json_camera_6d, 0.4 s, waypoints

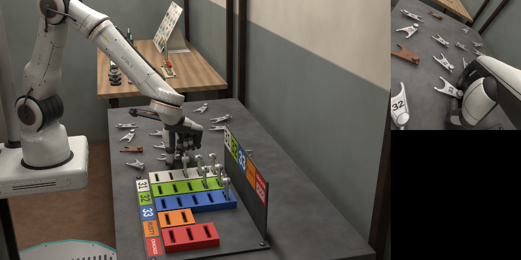R -62 101 1503, -3 91 42, 33 -39 86, 20, tips 24 37 155, 24 95 156, 9 62 94, -14 59 83, -31 57 75. Base. Camera 665, -2 -92 -38
{"arm": {"position": [-0.062, 0.101, 1.503], "rotation": [-0.942, -0.164, 0.292, 0.334, -0.389, 0.859], "gripper": 0.020, "thumb": [0.024, 0.037, 0.155], "index": [0.024, 0.095, 0.156], "middle": [0.009, 0.062, 0.094], "ring": [-0.014, 0.059, 0.083], "little": [-0.031, 0.057, 0.075]}, "base": [0.000, 0.000, 0.000]}

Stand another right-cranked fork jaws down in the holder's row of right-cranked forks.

{"arm": {"position": [-0.066, 0.100, 1.505], "rotation": [-0.873, -0.478, 0.093, 0.303, -0.383, 0.873], "gripper": 0.020, "thumb": [0.023, 0.038, 0.155], "index": [0.024, 0.096, 0.156], "middle": [0.009, 0.062, 0.105], "ring": [-0.014, 0.058, 0.091], "little": [-0.031, 0.056, 0.083]}, "base": [0.000, 0.000, 0.000]}
